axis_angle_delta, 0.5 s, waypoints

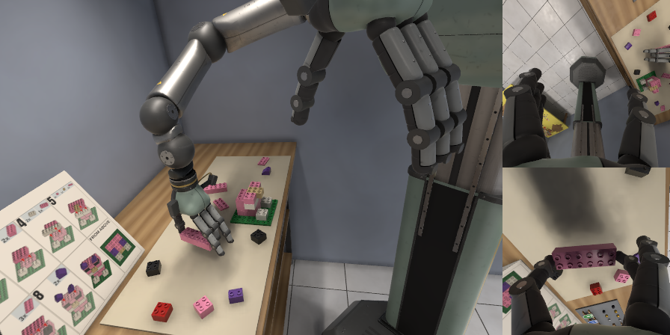R 486 -345 93, 0 -1 -100, -37 93 -1, 90, tips 0 -57 145, 23 81 144, 0 51 147, -23 87 141. L 440 51 452, 0 0 -100, 0 -100 0, 126, tips 0 76 145, 23 -74 147, 0 -74 147, -23 -74 147. Base. Camera 673 204 555, -50 -73 -46, -79 60 -11

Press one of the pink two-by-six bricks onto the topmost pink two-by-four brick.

right position: -8.9 -4.2 4.3; rotation: 0.00 0.00 -1.00 32.9; gripper: 7.6; thumb: 0.0 1.0 0.1; index: 0.0 0.0 0.0; middle: 0.0 -1.6 0.0; ring: 0.0 0.0 0.0
left position: 0.0 0.0 0.0
base: 0.0 0.0 0.0
